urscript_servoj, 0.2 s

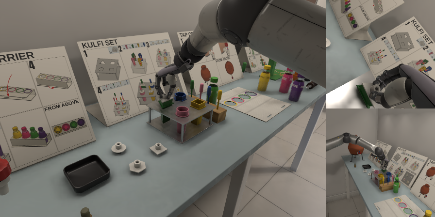R joints 117 28 -68 70 -86 57 101, 417 -621 115, 1 2 -100, 90 -44 0, 9, tips 12 26 104, 20 49 106, 5 48 105, -8 36 47. Torso joints 695. Base. Camera 389 27 399, 5 -89 -46, -100 -6 2
servoj([2.0355, 0.4952, -1.1891, 1.2238, -1.5089, 0.9864, 1.7551])
rq_move(225)
set_thumb([0.012, 0.026, 0.104])
set_index([0.020, 0.049, 0.106])
set_middle([0.005, 0.048, 0.105])
set_ring([-0.008, 0.036, 0.047])
set_torso([0.695])
set_base([0.000, 0.000, 0.0000])

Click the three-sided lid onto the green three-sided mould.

servoj([2.0322, 0.4963, -1.1849, 1.2239, -1.5058, 0.9830, 1.7521])
rq_move(255)
set_thumb([0.013, 0.037, 0.101])
set_index([0.019, 0.043, 0.104])
set_middle([0.005, 0.044, 0.104])
set_base([0.000, 0.000, -0.0002])
